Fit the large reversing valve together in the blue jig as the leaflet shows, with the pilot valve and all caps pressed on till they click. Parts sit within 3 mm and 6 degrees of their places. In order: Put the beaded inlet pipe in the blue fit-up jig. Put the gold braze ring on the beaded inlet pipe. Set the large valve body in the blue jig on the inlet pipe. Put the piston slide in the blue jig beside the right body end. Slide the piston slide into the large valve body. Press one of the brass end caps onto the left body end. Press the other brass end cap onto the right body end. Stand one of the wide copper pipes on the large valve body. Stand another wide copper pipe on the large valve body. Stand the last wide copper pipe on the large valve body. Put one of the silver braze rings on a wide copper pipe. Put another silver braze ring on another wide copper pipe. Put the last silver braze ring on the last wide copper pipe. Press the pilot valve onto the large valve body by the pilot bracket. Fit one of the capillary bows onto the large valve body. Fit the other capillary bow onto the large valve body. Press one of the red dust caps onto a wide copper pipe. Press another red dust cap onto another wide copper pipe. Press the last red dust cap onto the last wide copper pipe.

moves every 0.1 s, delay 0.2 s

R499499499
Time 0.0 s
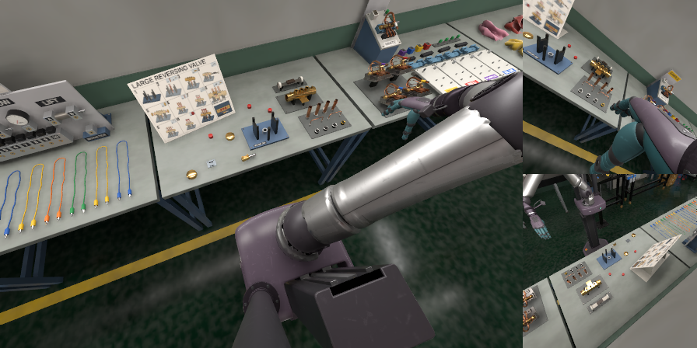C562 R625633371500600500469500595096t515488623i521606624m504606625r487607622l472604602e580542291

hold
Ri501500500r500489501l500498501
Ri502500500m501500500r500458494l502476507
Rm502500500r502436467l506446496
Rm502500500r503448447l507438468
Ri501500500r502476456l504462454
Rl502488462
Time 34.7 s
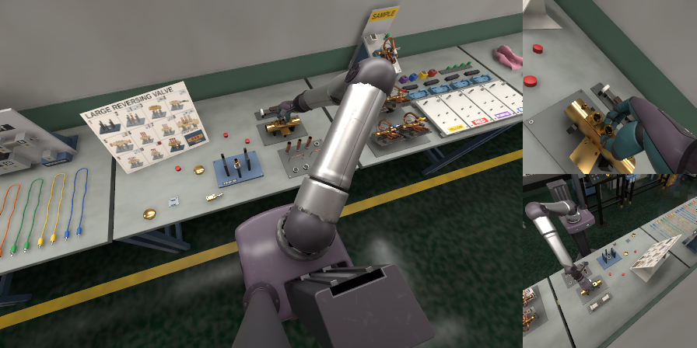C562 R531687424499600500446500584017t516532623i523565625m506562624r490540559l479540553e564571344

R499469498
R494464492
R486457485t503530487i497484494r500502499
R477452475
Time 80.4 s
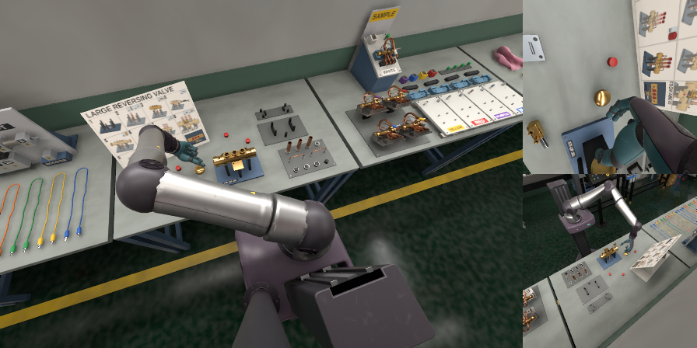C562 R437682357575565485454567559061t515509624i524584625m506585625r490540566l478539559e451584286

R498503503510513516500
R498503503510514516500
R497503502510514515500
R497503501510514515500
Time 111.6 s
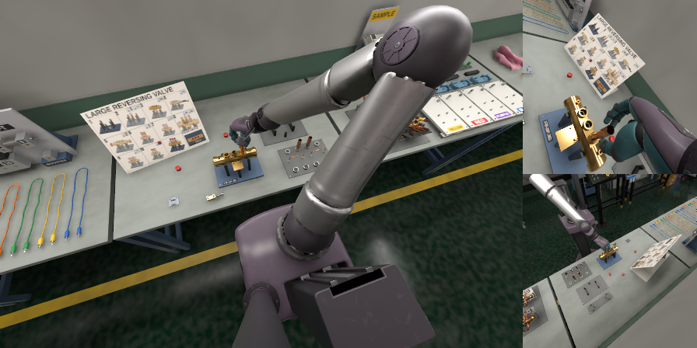C562 R484654365496600502421496561026t515526624i524567625m506567625r490540564l479539559e555538314

R501494499t500498500i500502500m500502500r500500502
R501486499
R508479501
R520476506
R537479513500500499500
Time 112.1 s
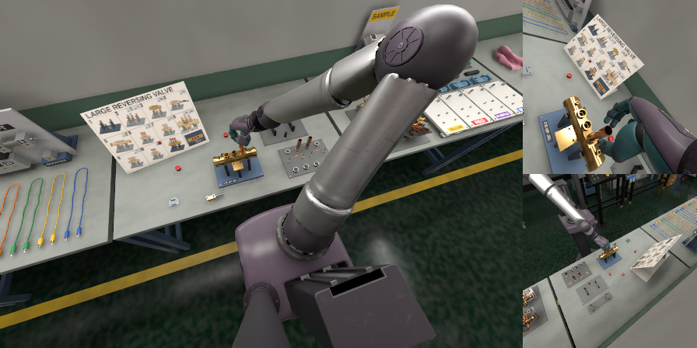C562 R484652365496600502421496561030t515525624i524569625m506569625r490540566l479539560e555537312

R550485519
R558491521499500499500
R561495522
R562497522499500499500
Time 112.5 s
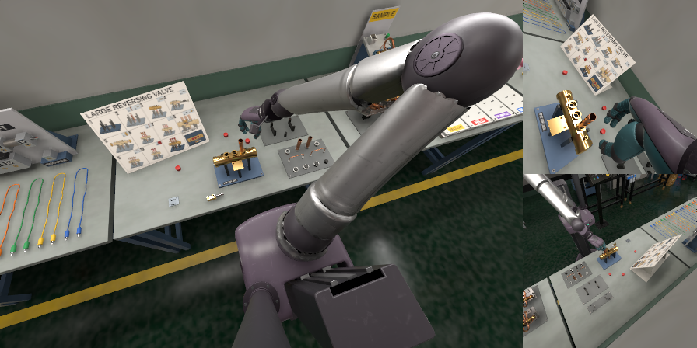C562 R496645370497600502421496561030t515524624i524569625m506569625r490540566l479539560e562536304

R562499522e527512494
R561504522e525514498
R559512521500500499500e526518504
R556522520500500498500e529524510
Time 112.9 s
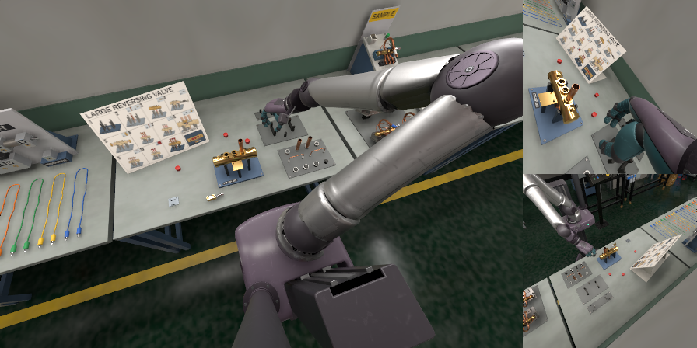C562 R517644378498600501421498561030t515524624i524569625m506569625r490540566l479539560e573540301

R552532519e530529515
R546541517
R540547514499500499500
R534551512
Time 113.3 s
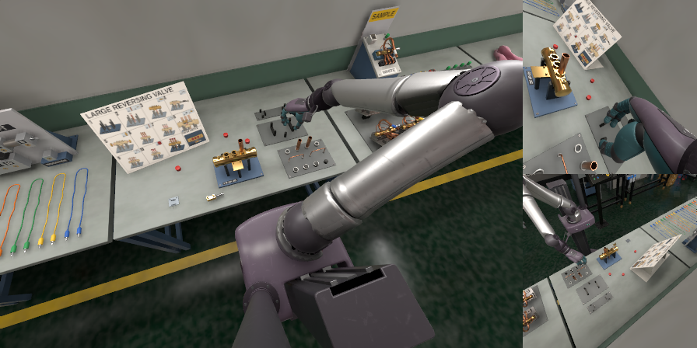C562 R536652386499600501421499561030t515524624i524569625m506569625r490540566l479539560e583547304

R529552510
R521547507
R512537503
R505524501
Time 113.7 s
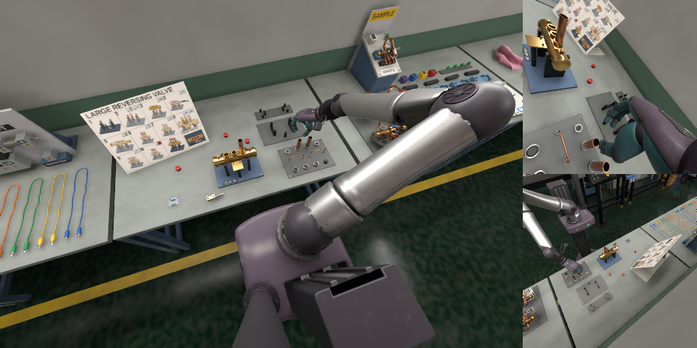C562 R548670390499600499420500561030t515524624i524569625m506569625r490540566l479539560e592561311

hold
hold
hold
hold
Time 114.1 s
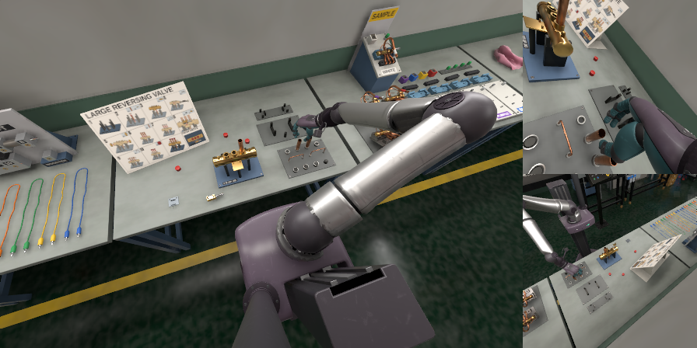C562 R550678391499600499420500561030t515524624i524569625m506569625r490540566l479539560e596568315

hold
hold
R499499499
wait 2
R499507498
R499515499
R499521499
R499519499
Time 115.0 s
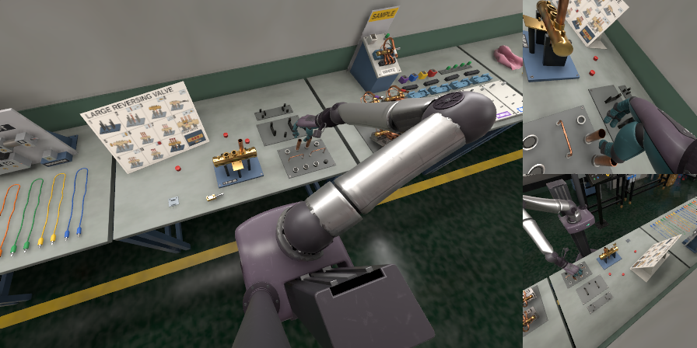C562 R550679391500600500421500561030t515524624i524569625m506569625r490540566l479539560e596568315

R500513499
hold
hold
R499499498
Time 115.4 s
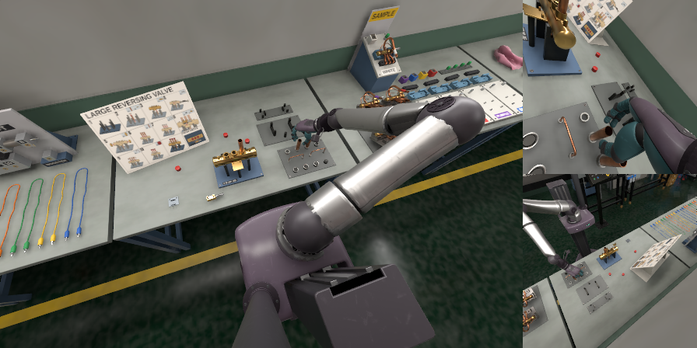C562 R550686391500600500421500561030t515524624i524569625m506569625r490540566l479539560e597573317

hold
Rt500506500i500494500m500494500
Rt500512500i500488500m500488500
Rt500502500i500498500m500499500
Rt501507498i499497499m500497499r500500499l500501499
Rt501502499i499498499m500498499r500500501l500501500
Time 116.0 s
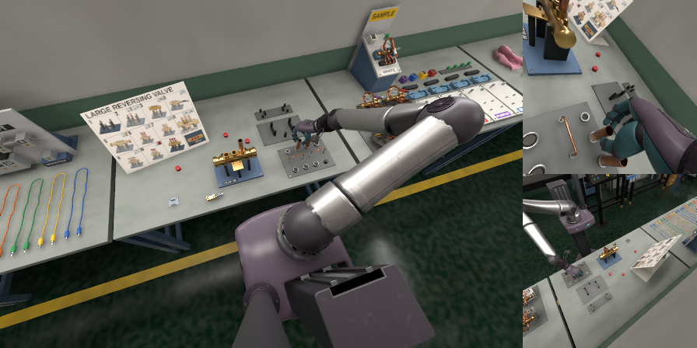C562 R550686391500600500421500561016t515531624i524562626m507562625r490540566l479539560e597574317

Rt501509498i499493499m500493499r500500499l500500499
Rt501513496i499491498m499492497r500500497l500500497
Rt501517495i499491498m499492497r500500497l501500497
Rr500500497
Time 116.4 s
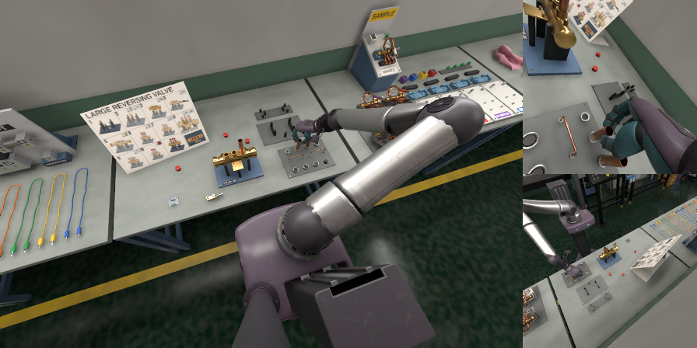C562 R550686391500600500420500561013t515533624i523561625m507561625r490540565l479539559e597574317

Rr500500497l501501498
Rt502515495l500500498
Rr500500497l500500498
Rr500500497l500500498
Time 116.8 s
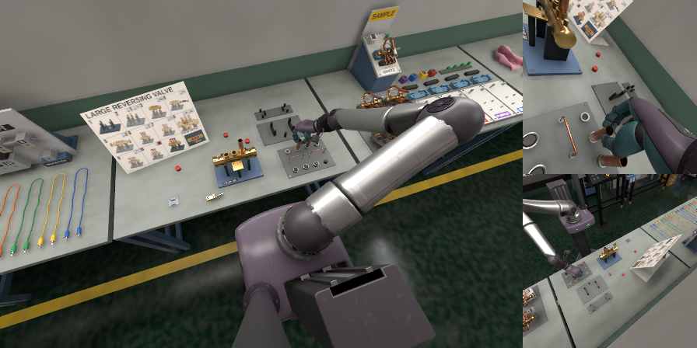C562 R550686391500600500421500561011t515534624i524560626m506560625r490540561l479540555e597573317

hold
R500498499r500501498l500501498
R500492499
R499484499
R498472501t501514495i498492497r499501499l500501499
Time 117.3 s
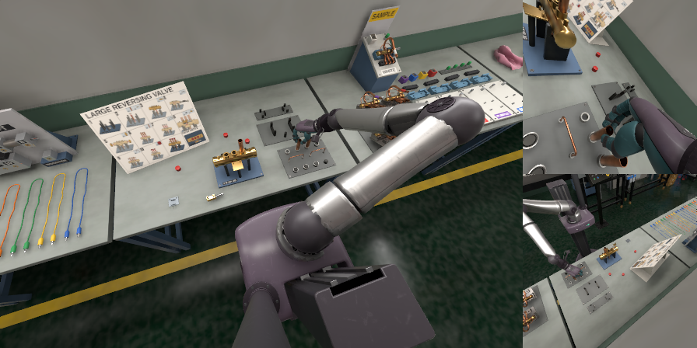C562 R550686391500600500420500561011t515534624i524560626m506560625r490540558l479540553e597573317

R498462504
R496451509
R494443514r500501499
R491437517
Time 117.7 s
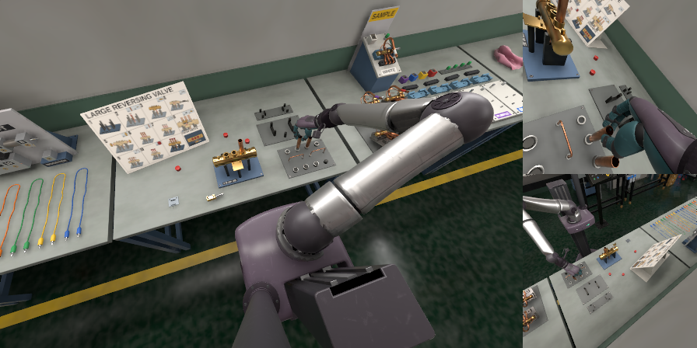C562 R549678392500600500421500561011t515534624i523560625m506560625r490542557l478541551e595568315

R488435517
R479438513
R468444507
R455456497
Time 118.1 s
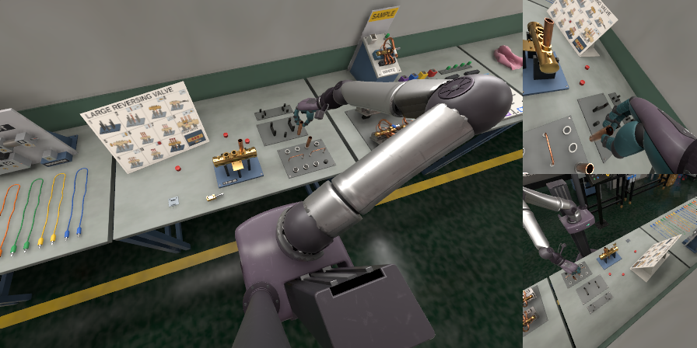C562 R547658397500600500421500561011t515534624i523560625m506560625r490542556l478542551e588557312

R445469489
R439483482
R436493478
R436498476
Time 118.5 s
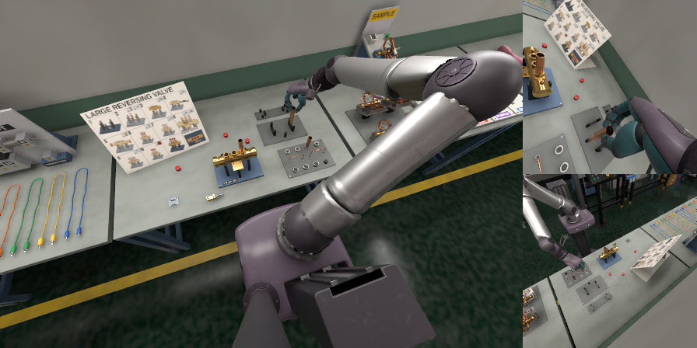C562 R534641398500600500421500561011t515534624i523560625m506560625r490542556l478542551e578547309

R436499475
R436499475
R436499475
R436499475
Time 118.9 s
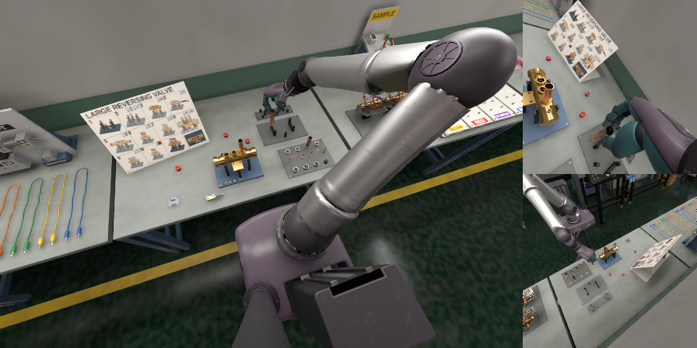C562 R512640390500600500421500561011t515534624i523560625m506560625r490542556l478542551e568541309

R437499474
R440501469
R446503463500500501500
R463507456
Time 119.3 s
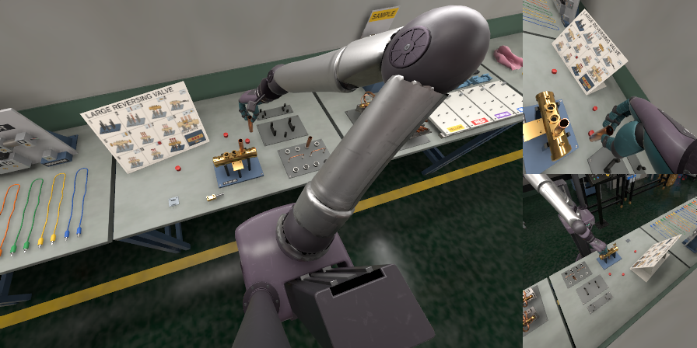C562 R490640382500600500421500561011t515534624i523560625m506560625r490542556l478542551e555536310

R481512453
R495517464
R501520479
R501516492
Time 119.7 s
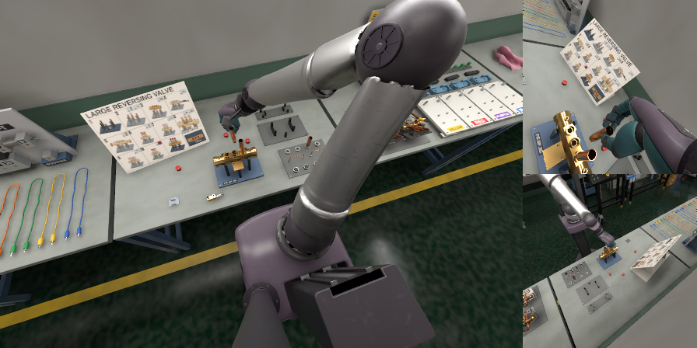C562 R476642368499600500421500561011t515534624i523560625m506560625r490542556l478542551e546532306

hold
R501502499
hold
hold
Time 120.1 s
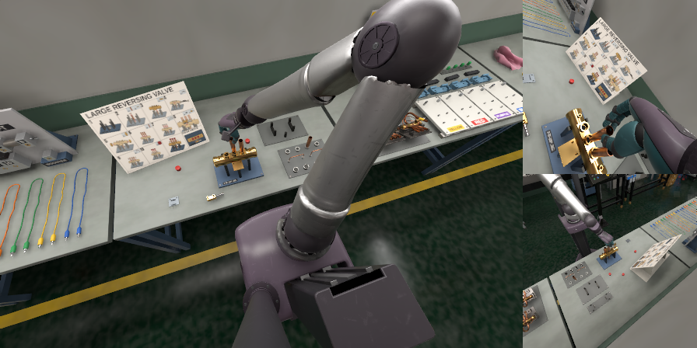C562 R475648363499600500421500561011t515534624i523560625m506560625r490542556l478542551e545533308

hold
hold
R502499500
hold
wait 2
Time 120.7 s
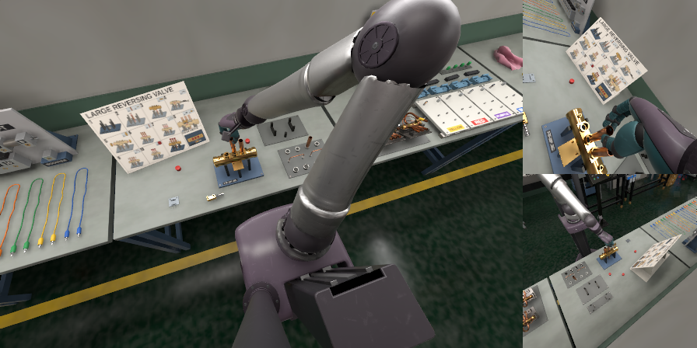C562 R476648363499600500421500561011t515534624i523560625m506560625r490542556l478542551e545533308

hold
R501503498500500501500
R501505497501500502500
R501507497
R502507498
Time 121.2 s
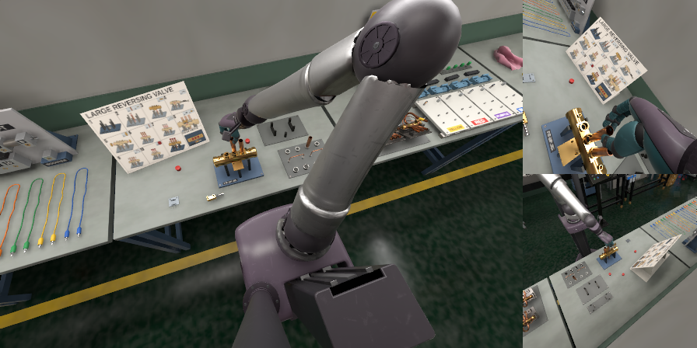C562 R476648364499600500421499561011t515534624i523560625m506560625r490542556l478542551e545533308

R501508499
R501509499
R501509499
R501508499
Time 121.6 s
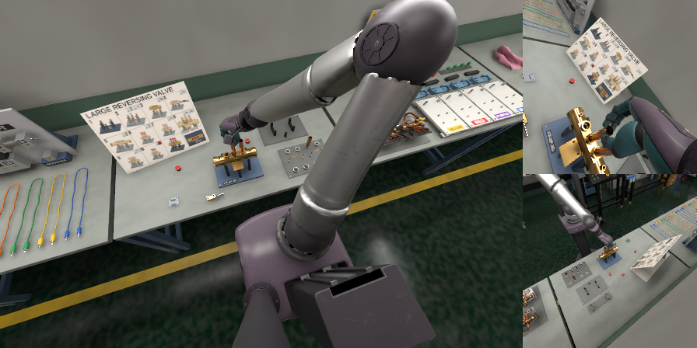C562 R476651363497600500421498561011t515534624i523560625m506560625r490542556l478542551e547534311

Rt500514495i499491497m500494498
hold
R501500499
hold
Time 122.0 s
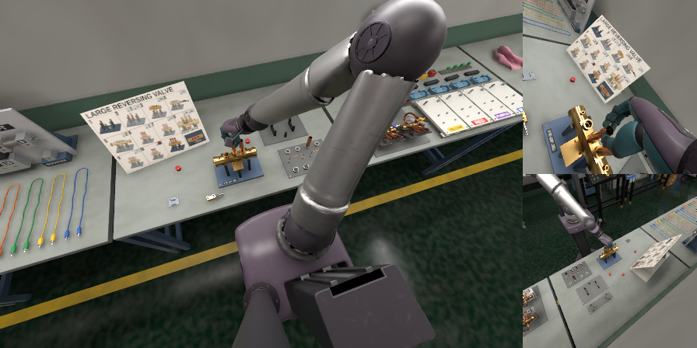C562 R476654363497600500421498561011t515534624i523560625m506560625r490542556l478542551e546535314

hold
Rt500507498i499496499m500496499
Rt501500500i500501500m500499500
Rt500498500i500502500m500502500
Rt500496500i500504500m500504500
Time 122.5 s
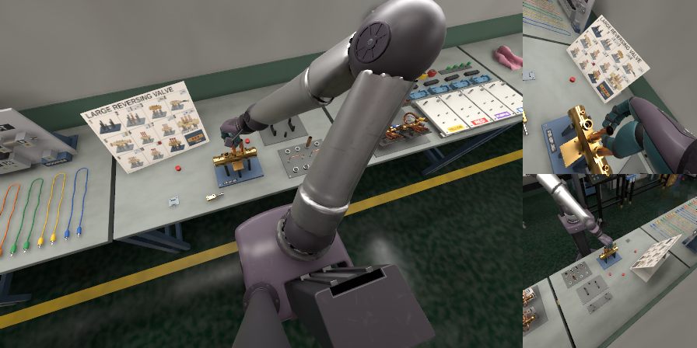C562 R476654363497600500421498561011t514534623i524560625m506561625r490542556l478542551e546535314

Rt500494500i500507500m500506500r500499502l500499501
Rt500494500m500506500r500497503l500499504
Rt501496501m500503500r500498506l500499503
Ri500501500l501499505
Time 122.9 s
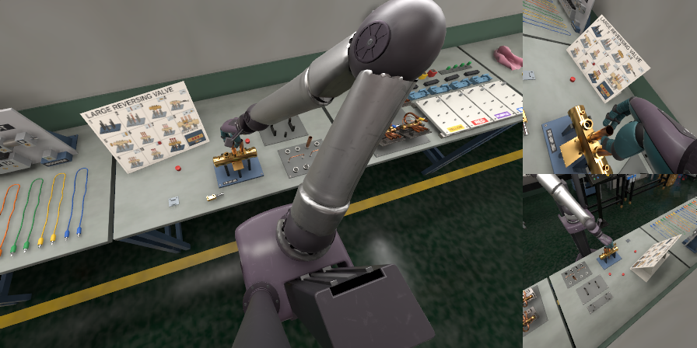C562 R476654363498600500421498561019t514530624i524564625m506564625r490542556l478541551e546536314

Rr500500503l501499504
Rr500500502l500500503
Rr500500502l500500502
Rr500500502
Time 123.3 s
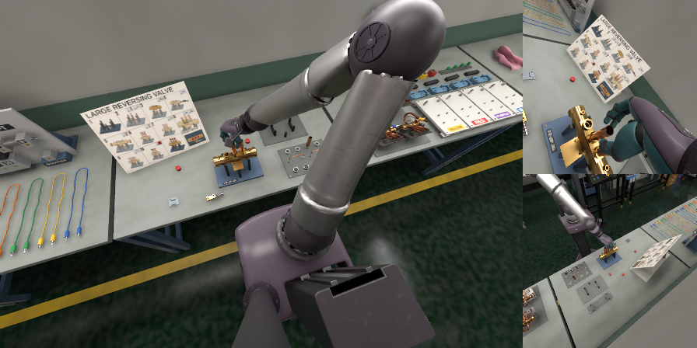C562 R476654363498600500421498561027t515526625i524568625m506568625r490540562l479540557e546536314

Rr500500502
Rr500500502
R501494499t500498500i500502500m500502500l501499501
R501485499
R510477502
R525476507
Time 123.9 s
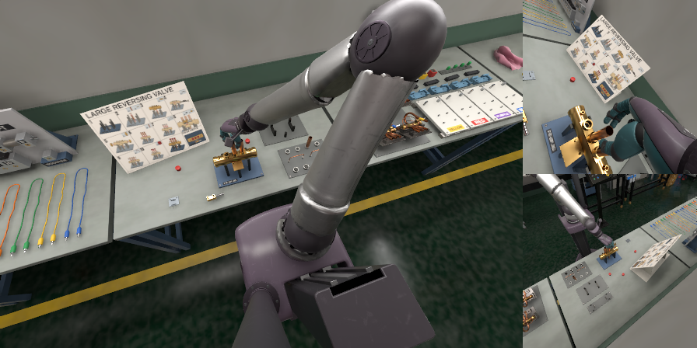C562 R476653363498600500420498561028t515525625i524568625m506568625r490540566l479539559e546535313

R544480514
R557487520
R564492522499500500500
R567495523
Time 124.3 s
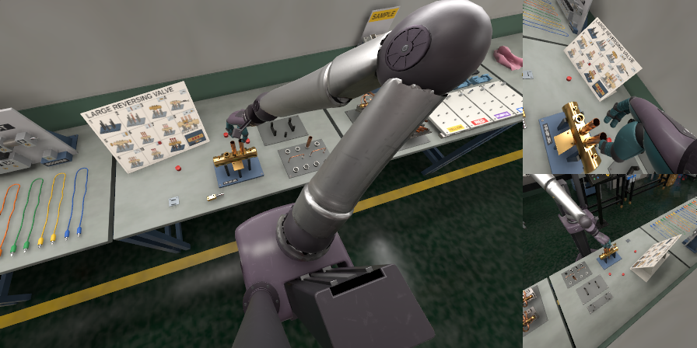C562 R485646366498600501421498561031t515524625i524570625m506570625r490540566l479539560e553534307

R567496523500500499500
R567497523
R566499523
R566501523
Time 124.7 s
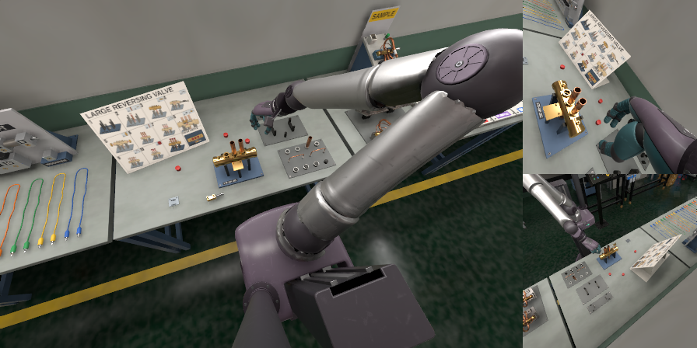C562 R507644375498600500421498561031t515524625i524570625m506570625r490540566l479539560e569538303

R566506522500500499500
R565513522
R562522521
R558531520500500499500
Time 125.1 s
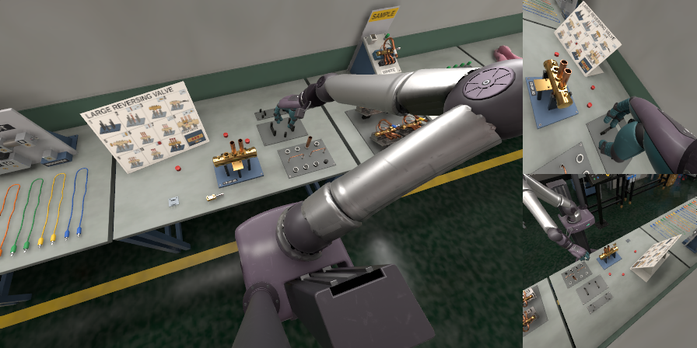C562 R530645383498600500421499561031t515524625i524570625m506570625r490540566l479539560e581545300

R553539518
R548546516
R542551514500500499500
R537553512
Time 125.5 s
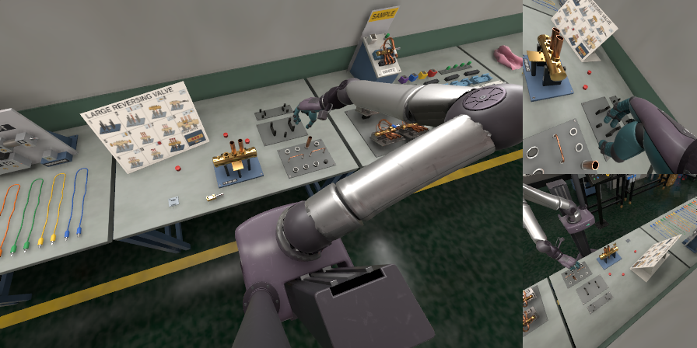C562 R549656390499600500421499561031t515524625i524570625m506570625r490540566l479539560e592556303

R528548509
R517539505
R508526502
hold
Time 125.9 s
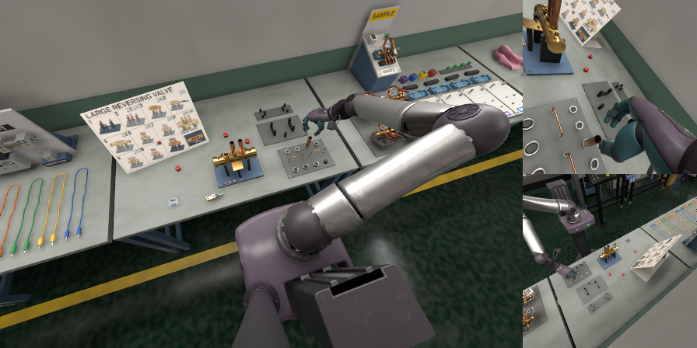C562 R561673394499600500420500561031t515524625i524570625m506570625r490540566l479539560e600570309

R500504499
hold
hold
hold
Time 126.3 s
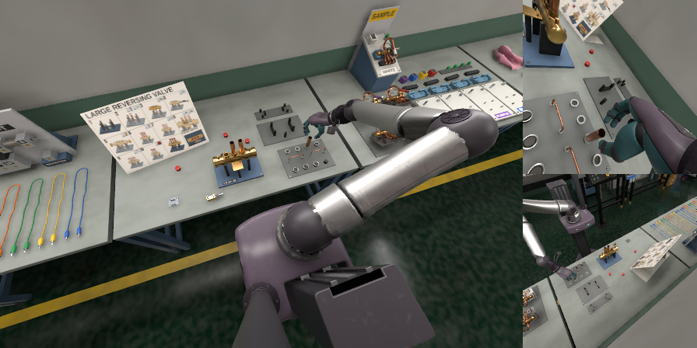C562 R563678395500600500420500561031t515524625i524570625m506570625r490540566l479539560e602575311

hold
R498499499
hold
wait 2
R499507499
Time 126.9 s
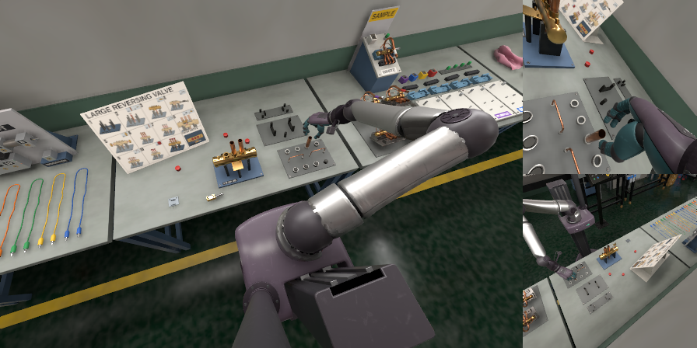C562 R562678395500600500420500561031t515524625i524570625m506570625r490540566l479539560e602575311

R499515499
R499520499
R499519499
R499512498
R499506498
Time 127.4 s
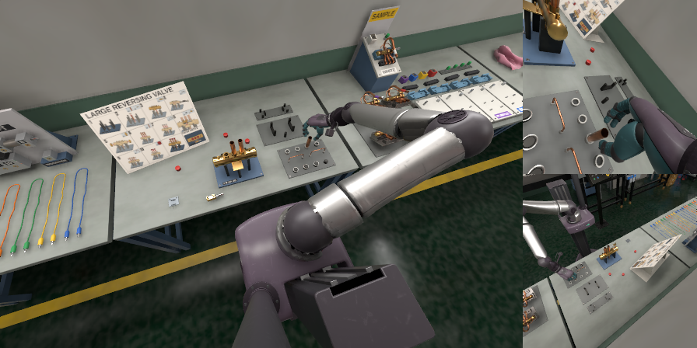C562 R562682395500600500421500561031t515524625i524570625m506570625r490540566l479539560e602578313

hold
hold
hold
Rt500512500i500488500m500488500
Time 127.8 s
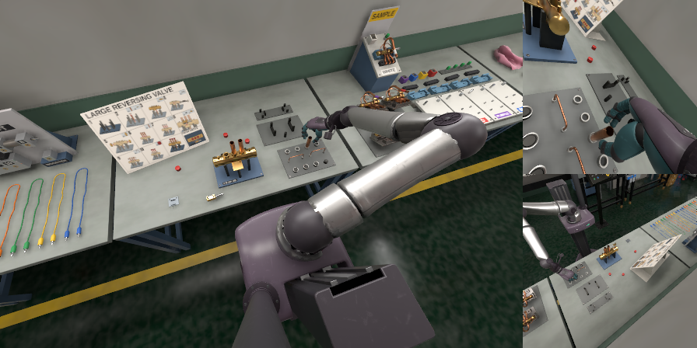C562 R562686395500600500420500561031t515524625i524570625m506570625r490540566l479539560e603580313

Rt501506499i499498500m500498500
Rt500505500i499496500m500496500
Rt500505500i500494500m500495500
Rt500503500i500494500m500495500
Rt500505500i500494500m500494500
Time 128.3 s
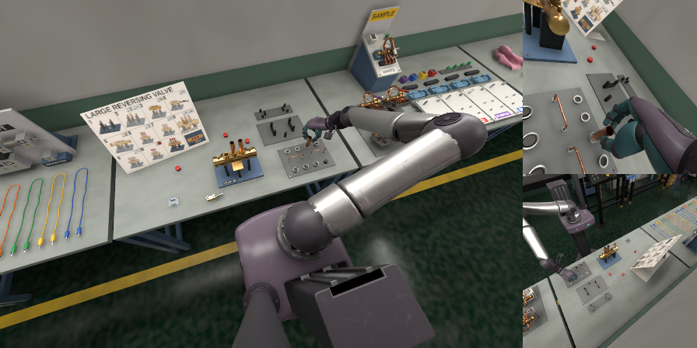C562 R562686395500600500420500561019t515531624i523565626m506565626r490540566l479539560e603580313

Rt500506498i499498499m500498498l500500499
Rt501513496i499495498m500495497r500500497l500500498
Rt502518494i499494497m500493496l501500497
Ri499493497r500500497
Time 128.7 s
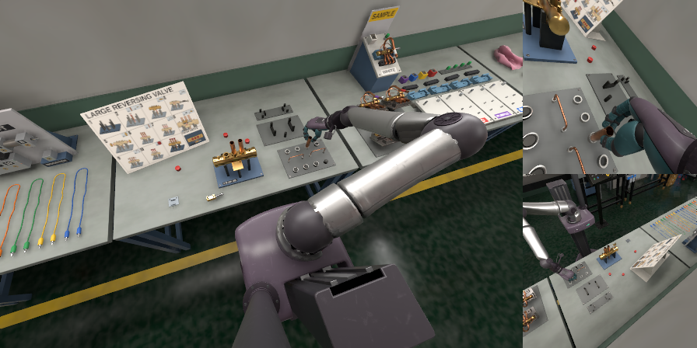C562 R562686395500600500420500561013t515532625i524559626m506560626r490540566l479539560e603580313

Rt501517494i498491497m500490496r500500497l501501497
Rr500500497
Rr500500497l500500498
Rr500500497l500500498
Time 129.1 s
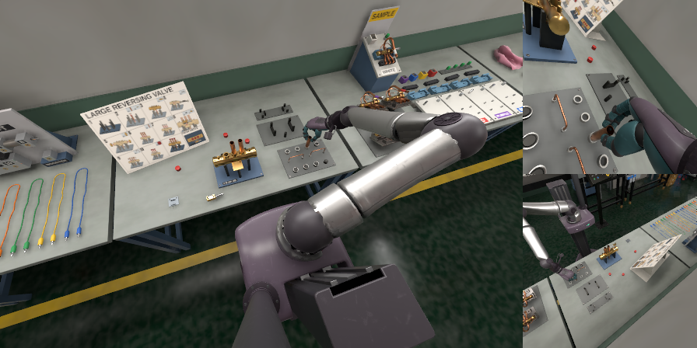C562 R562686395500600500420500561011t515535624i524560625m506561625r490540562l479539556e603580313

hold
Rr500501497l500501498
R500495499
R500488499
R499478500r500501499l500501499
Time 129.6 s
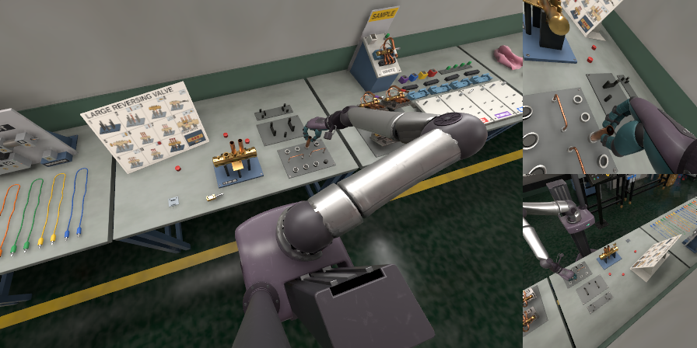C562 R562686395500600500420500561011t515534624i524559625m507561625r490540558l479540553e603580313

R498468502
R496457506
R494447512r499501499l500501499
R492440516
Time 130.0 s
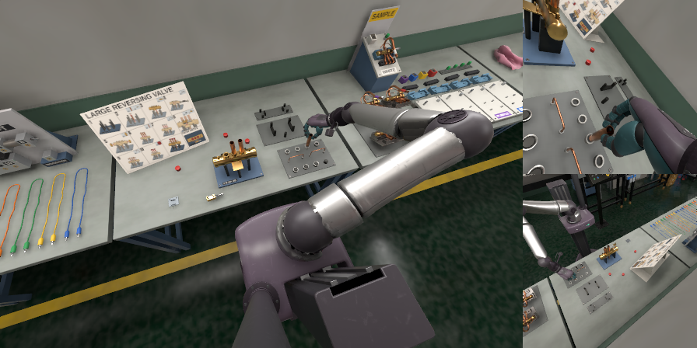C562 R562680395500600500421500561011t515534624i524559625m507561625r490541557l478541552e602576312

R490436518
R484437515r500502500
R475440511
R462450503
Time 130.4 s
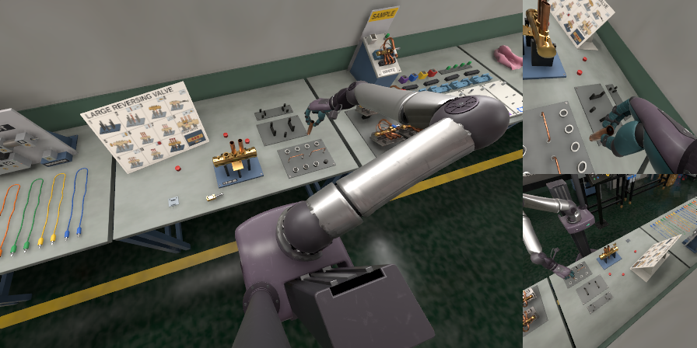C562 R560661400500600500420500561011t515534624i524559625m507561625r490542556l478542551e596566311

R450462494
R441476486
R437488480
R436495477
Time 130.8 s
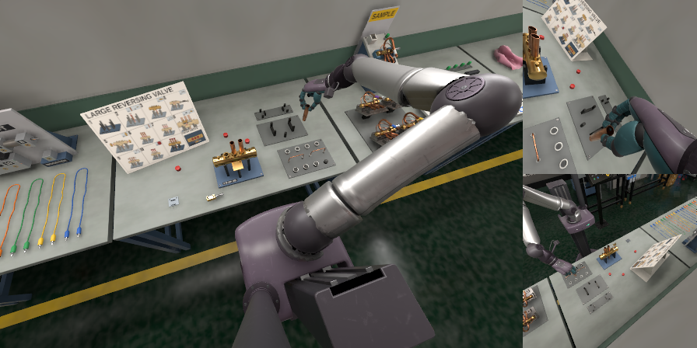C562 R549643403500600500421500561011t515534624i524559625m507561625r490543556l478542551e588555310

R436499476
R436499476
R437500476
R436499476
